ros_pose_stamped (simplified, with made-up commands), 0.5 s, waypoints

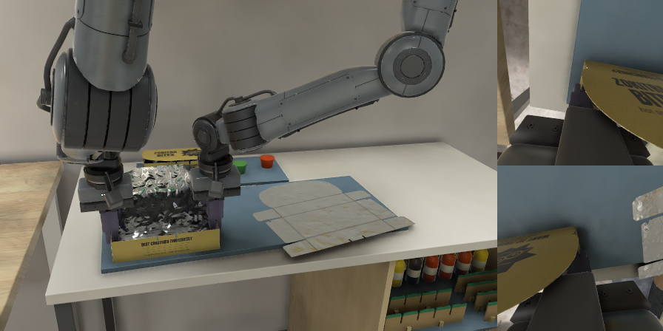R 329 -9 910, 7 -3 -100, -41 -91 0, 1. L 414 181 910, 6 -3 -100, -41 -91 0, 1. Base. Camera -331 463 1387, 70 -60 -39, -64 -77 2
right_pose: {position: {x: 0.3294, y: -0.0092, z: 0.9097}, orientation: {x: 0.977, y: -0.209, z: 0.037, w: 0.008}}
right_gripper: {position: 0.0010}
left_pose: {position: {x: 0.4143, y: 0.1813, z: 0.9098}, orientation: {x: 0.977, y: -0.209, z: 0.033, w: 0.008}}
left_gripper: {position: 0.0010}
base: {forward: 0.0000, left: 0.0000, turn_left: 0.000}

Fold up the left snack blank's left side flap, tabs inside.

right_pose: {position: {x: 0.3280, y: -0.0097, z: 0.8983}, orientation: {x: 0.977, y: -0.209, z: 0.035, w: 0.017}}
right_gripper: {position: 0.0000}
left_pose: {position: {x: 0.4136, y: 0.1814, z: 0.8983}, orientation: {x: 0.977, y: -0.209, z: 0.035, w: 0.001}}
left_gripper: {position: 0.0000}
